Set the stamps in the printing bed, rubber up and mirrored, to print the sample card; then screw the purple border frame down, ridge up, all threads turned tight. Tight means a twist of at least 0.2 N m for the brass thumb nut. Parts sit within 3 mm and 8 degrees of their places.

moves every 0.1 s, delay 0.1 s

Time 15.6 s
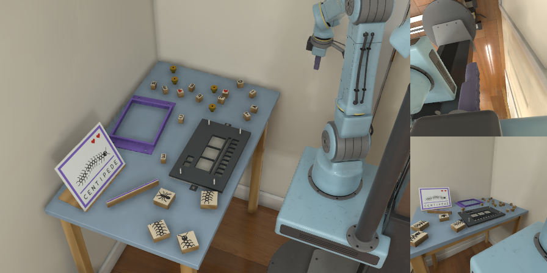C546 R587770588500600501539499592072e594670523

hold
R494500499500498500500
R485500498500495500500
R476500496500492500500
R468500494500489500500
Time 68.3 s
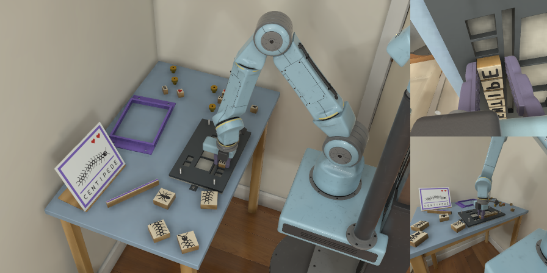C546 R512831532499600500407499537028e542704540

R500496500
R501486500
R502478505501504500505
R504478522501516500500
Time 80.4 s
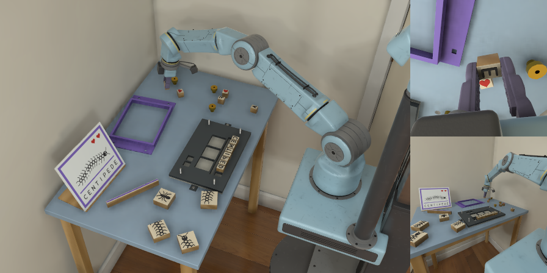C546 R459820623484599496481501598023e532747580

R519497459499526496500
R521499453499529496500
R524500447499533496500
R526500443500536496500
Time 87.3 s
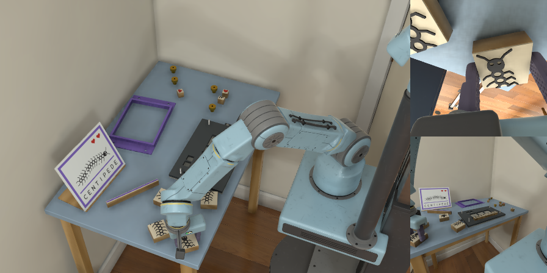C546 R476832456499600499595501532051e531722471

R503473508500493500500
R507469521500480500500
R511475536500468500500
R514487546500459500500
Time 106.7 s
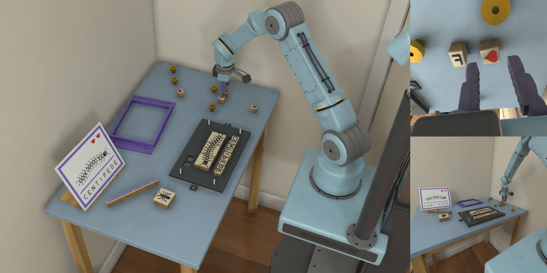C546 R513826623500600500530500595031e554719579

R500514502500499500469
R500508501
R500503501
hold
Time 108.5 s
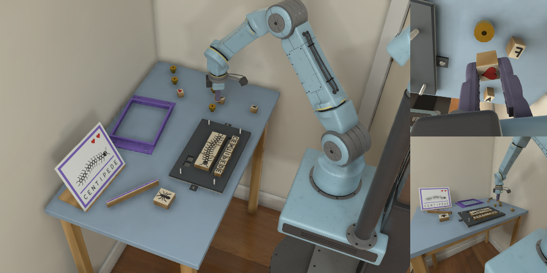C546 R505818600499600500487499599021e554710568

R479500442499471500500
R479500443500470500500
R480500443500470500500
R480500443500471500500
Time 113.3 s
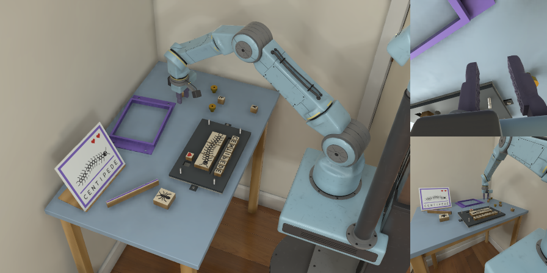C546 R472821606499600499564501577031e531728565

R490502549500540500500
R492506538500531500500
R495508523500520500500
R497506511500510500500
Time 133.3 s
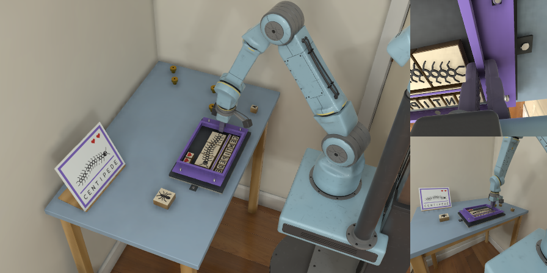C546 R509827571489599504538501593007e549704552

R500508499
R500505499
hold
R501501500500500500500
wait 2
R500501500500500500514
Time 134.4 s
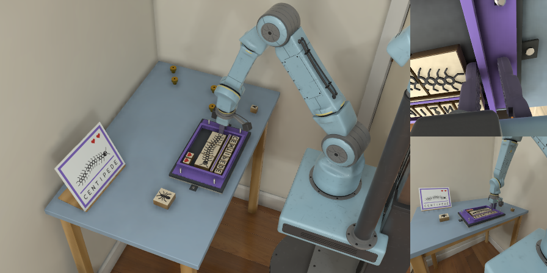C546 R509830571489599504538501593021e547706554

R500500500
R500499499
R499495498
R499489499500500500514
R499482500501499500500
R498478505501496499500
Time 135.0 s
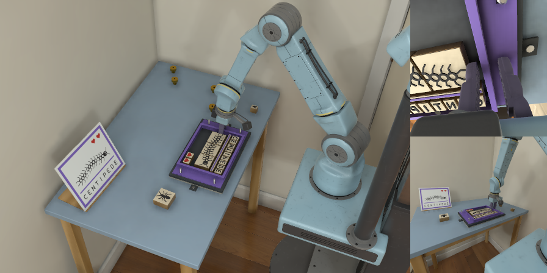C546 R509828571489599504538501593022e548704552

R497484526500487498500
R496494550500478497500
R497500562501474496500
R497501563501473496500
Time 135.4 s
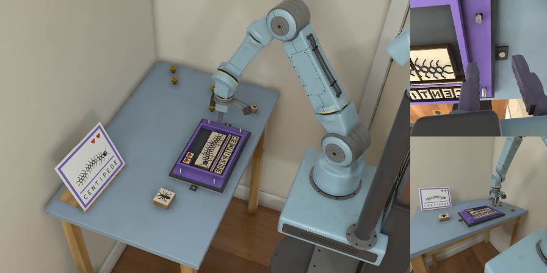C546 R508821582491600503520499598035e554704558

R497502564500472496500
R497503565500472496500
R497502562500473497500
R497502556500475498500
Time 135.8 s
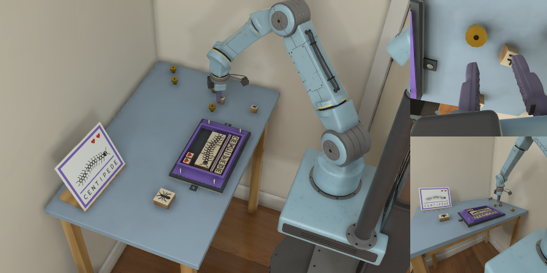C546 R507822610496600501479498598035e558714576

R498507542500481498500
R499510526500488499500
R499508511
R500502503500499500500
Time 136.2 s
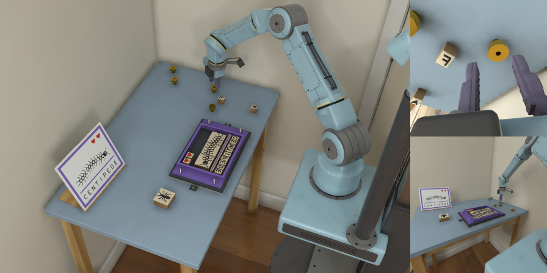C546 R506824628499600500452500588035e559726587

hold
R500500500
R500502500500501500500
R498507501500507500500
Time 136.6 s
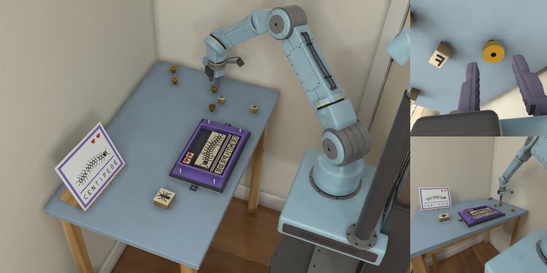C546 R506825629499600500451500587035e559726588

R497512501500513500500
R497514502500510500500
R498512502500504500465
R500508501
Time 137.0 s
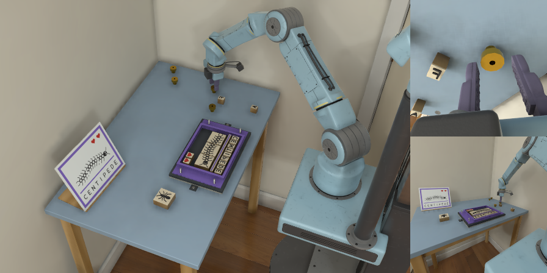C546 R505829629499600500462500593035e556729589

R500503500
hold
hold
hold
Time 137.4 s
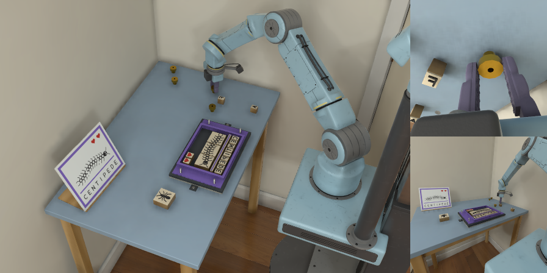C546 R505831630499600500463500593025e556731589

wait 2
R500498500
R500488500
R501476498500499500500
R505467487500492500500
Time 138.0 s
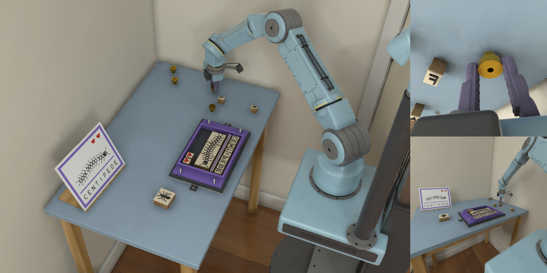C546 R505829630499600500463500593025e556729589

R511467474500482500500
R518477458500472500500
R523491448500465500500
R524499442500462500500
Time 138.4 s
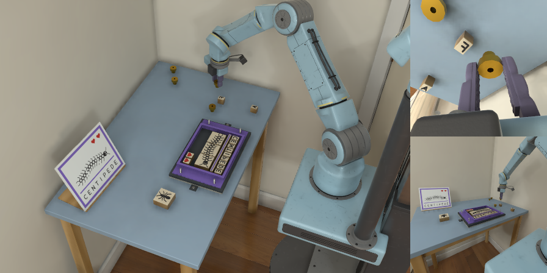C546 R509817619499600500442499581025e563716582

R524500441499461500500
R524500441499461500500
R525500442500461500500
R524500445500463500500
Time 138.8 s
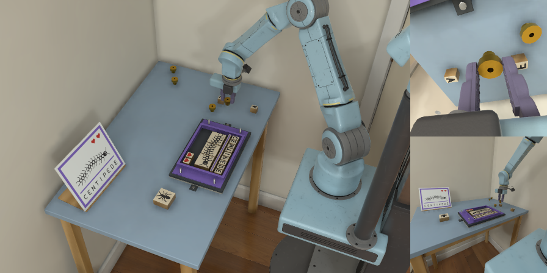C546 R519816594499600500407499536025e571705573

R521501451499467500500
R515506464499476500500
R509510478499485500500
R503508490499493500500
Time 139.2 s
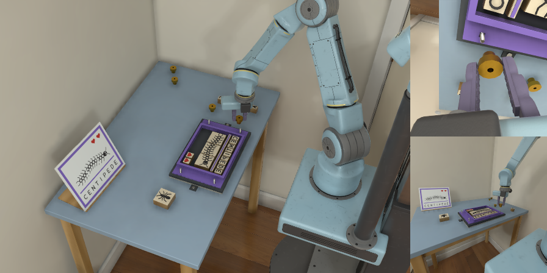C546 R528817574499600500401499489025e574699566

R501502497
hold
R500500500
hold
R500501503
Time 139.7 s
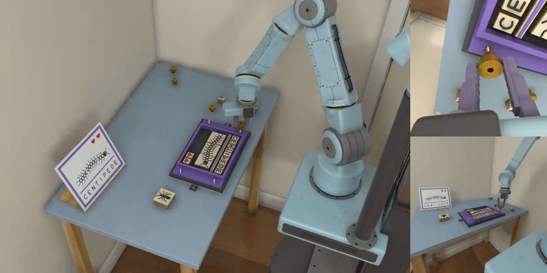C546 R529819571499600500401499483025e573699566

R500502505
R500503504
R500504502
R500504501
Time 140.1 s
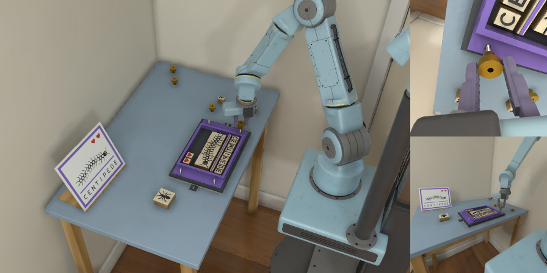C546 R529820572499600500401499483025e573700567

R500504500
R499504499
R499504499
R500502500
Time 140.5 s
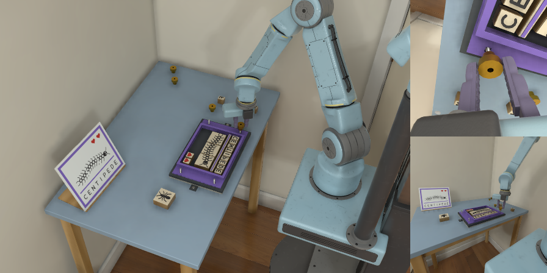C546 R529822572499600500401499483025e571701568

hold
hold
R500506500
R500511499500504500500
R500508497500524500500
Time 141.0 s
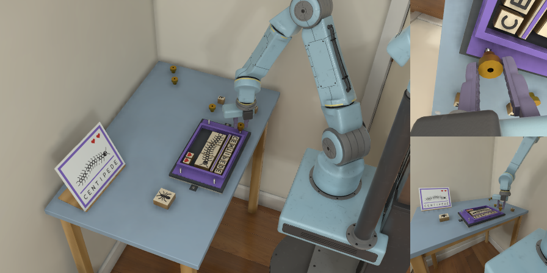C546 R529824572499600500401499483025e570702568

R500502495501545500500
R498501494500556499500
R497501494500559499500
R496501495500558500500
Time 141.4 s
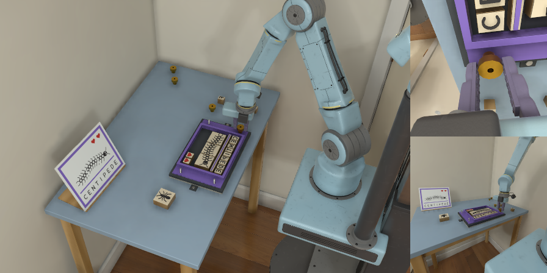C546 R529826571499600500408499539025e564701563

R495501496500558500500
R494501497500558499500
R494501498500558499500
R494501500500558500500
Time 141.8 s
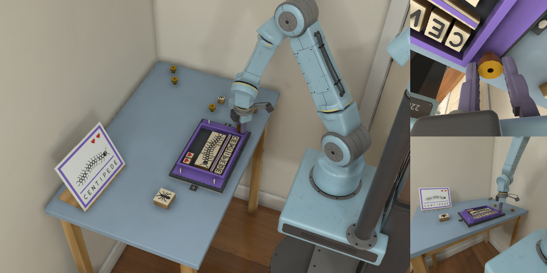C546 R527826569499600500470500596025e558700556

R494501501500559500500
R494501503500559500500
R495501504500559500500
R496501505500558500500
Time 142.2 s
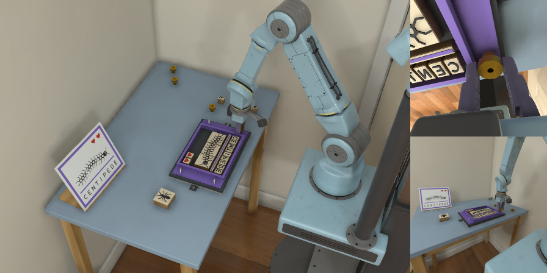C546 R524826569499600500554500584025e552700549

R497500506500559500500
R498500507500560500500
R500500507500559500500
R501500507500558500500
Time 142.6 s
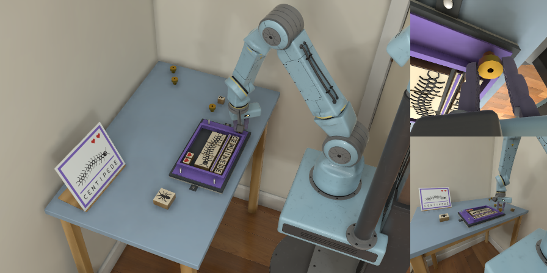C546 R523826571499600500599501512025e546702544

R502500506500558500500
R504500506500557500500e489504490
R505500505500558500500
R506500504500559500500
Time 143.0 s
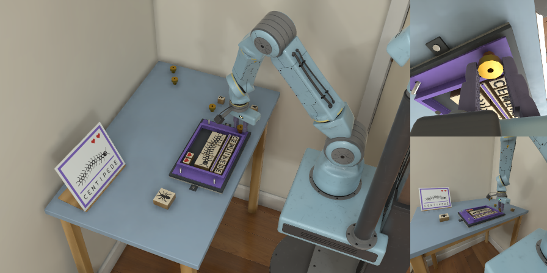C546 R524826574499600500574501433025e541704538

R506500503500558500500
R506500501500558500500
R506500500500554500500
R504499500500534500500
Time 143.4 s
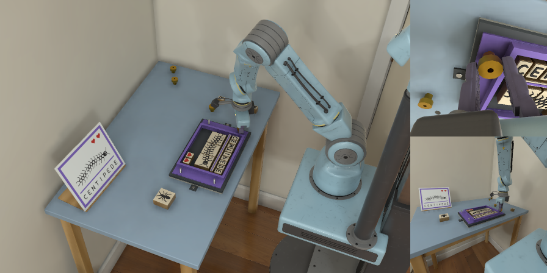C546 R526826575499600500495500400025e535707532

R501499500501512500500
hold
R500499501500500500500
hold
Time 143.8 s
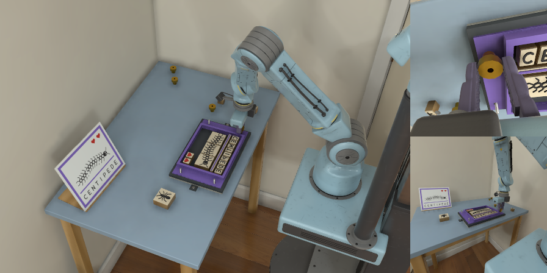C546 R527826575499600500465500406025e532708528

hold
R500500501500499500510
hold
hold
R500500501500500500500
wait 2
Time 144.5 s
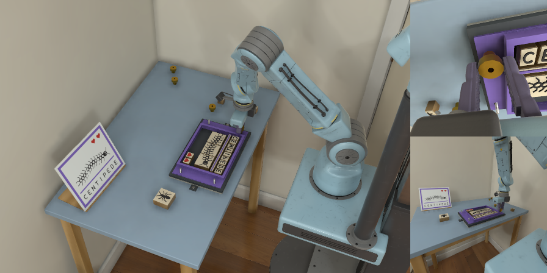C546 R527826575499600500465500406030e532708529

R500500499500499500500
R500500501500494500500
R499499503500487500500
R497500503500473500500
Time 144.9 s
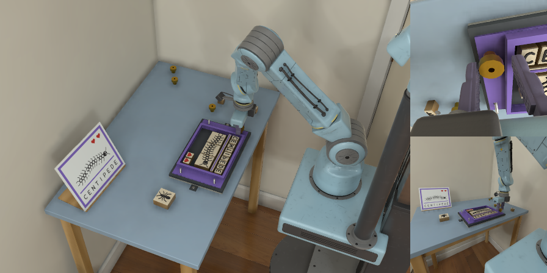C546 R527826575499600500468500405035e533708529

R495500502500459500500
R493500500500451500500
R492500498500448500500
R493500496500446500500
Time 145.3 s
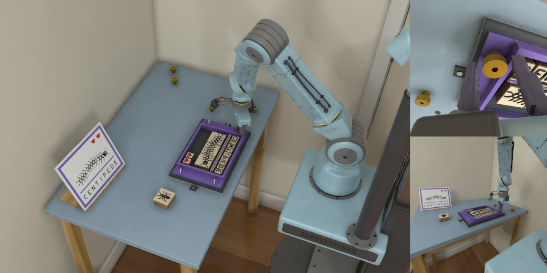C546 R525826576499600500522500403035e537706534

R494500495500446500500
R495500494500446500500
R496500494500447500500
R498500493500447500500
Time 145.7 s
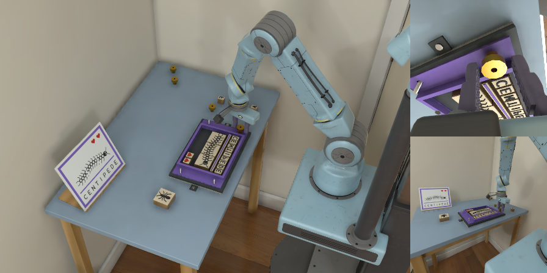C546 R522826574499600500587501450035e542703540

R499500492500446500500
R501500492500446500500
R503500492500446500500
R504500493500446500500
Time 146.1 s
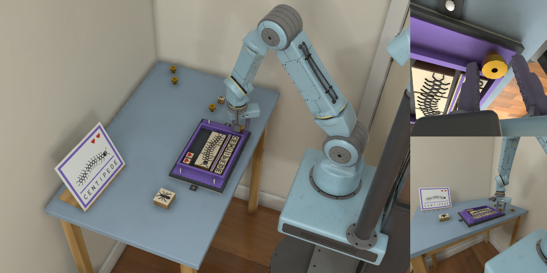C546 R522826571499600500596501528035e547702545

R505500494500447500500
R506500495500447500500
R507500496500447500500
R508500498500445500500
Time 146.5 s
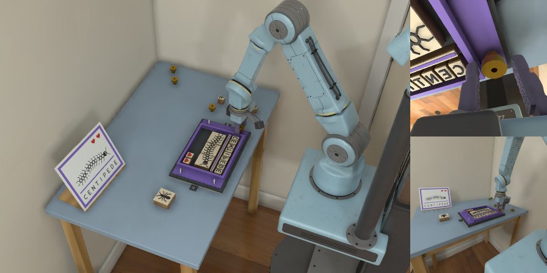C546 R524826568499600500546501589035e552700550

R508500500500447500500
R508500501500446500500
R507500503500446500500
R506500505500447500500
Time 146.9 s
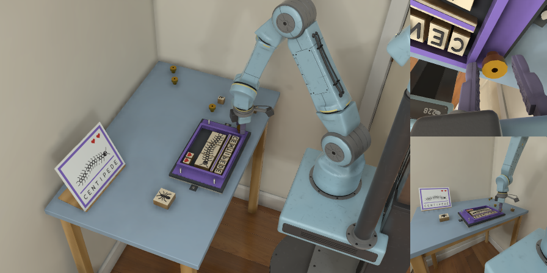C546 R527826568499600500465500594035e558700556

R506500505500446500500
R505500506500446501500
R503500507499448501500
R501500507499453500500
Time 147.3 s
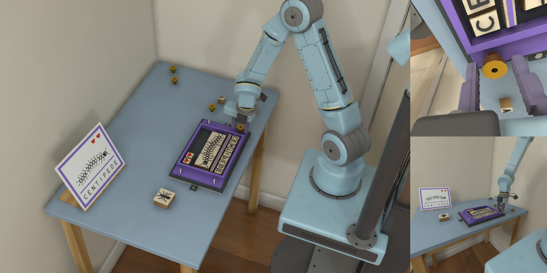C546 R530826570499600501408499539035e564701563

R498500506500461500500
R497500503500477500500
R498500501500492500464
R499500500
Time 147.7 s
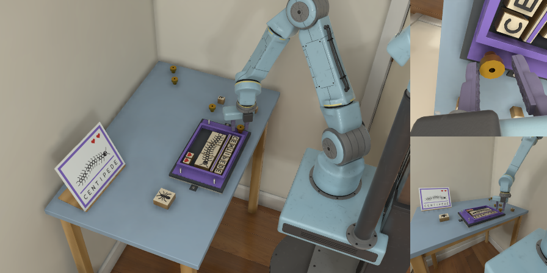C546 R529826573499600500401499484035e569703569

hold
hold
hold
hold
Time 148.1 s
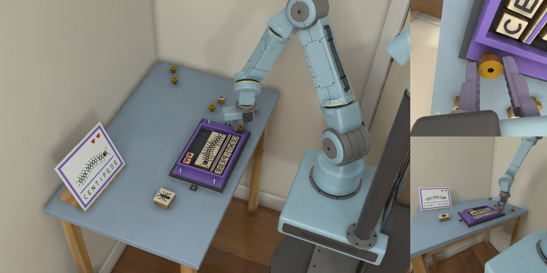C546 R529826573499600500401499483025e569703569

R500500499500504500500
R500500497500524500500
R499501495500546500500
R498501494500556500500
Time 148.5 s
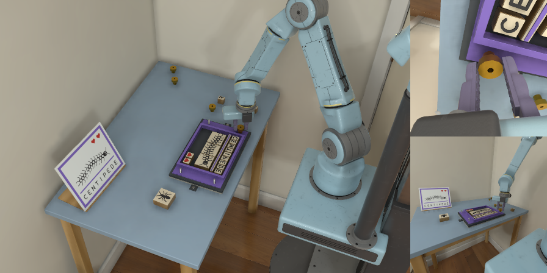C546 R529826572499600500400499498025e567702568

R497501494500558500500
R496501495500559500500
R495501496500558500500
R494501497500558500500
